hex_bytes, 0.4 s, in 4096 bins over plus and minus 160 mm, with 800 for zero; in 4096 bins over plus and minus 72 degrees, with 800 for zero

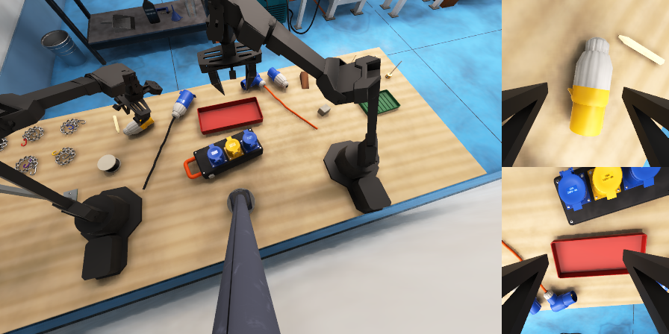R -47 371 392, 4 100 2, -98 4 -21, 66. L -466 553 426, -42 90 -11, -70 -25 67, 66. Camera 642, 0 93 36, 100 0 0

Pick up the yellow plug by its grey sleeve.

8008008008008008000007EC81B8487F180581D000
